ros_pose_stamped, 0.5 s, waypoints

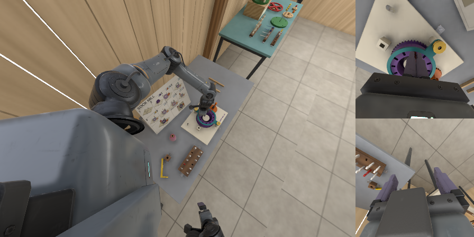R 254 -197 220, 0 0 -100, 0 -100 0, 94. L 411 400 97, 0 1 -100, 29 96 1, 5. Base. Head 80 68. Camera 170 56 955, 6 37 -93, 98 -17 0
right_pose: {position: {x: 0.2537, y: -0.1967, z: 0.2201}, orientation: {x: -1.000, y: 0.000, z: 0.000, w: 0.000}}
right_gripper: {position: 0.0940}
left_pose: {position: {x: 0.4108, y: 0.4002, z: 0.0972}, orientation: {x: -0.149, y: -0.989, z: -0.004, w: 0.002}}
left_gripper: {position: 0.0054}
base: {forward: 0.0000, left: 0.0000, turn_left: 0.000}
head: {pan: 1.397, tilt: 1.188}

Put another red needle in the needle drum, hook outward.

left_pose: {position: {x: 0.4113, y: 0.4003, z: 0.0971}, orientation: {x: -0.149, y: -0.989, z: -0.004, w: 0.002}}
left_gripper: {position: 0.0177}
base: {forward: -0.0001, left: 0.0000, turn_left: 0.000}
head: {pan: 1.396, tilt: 1.188}
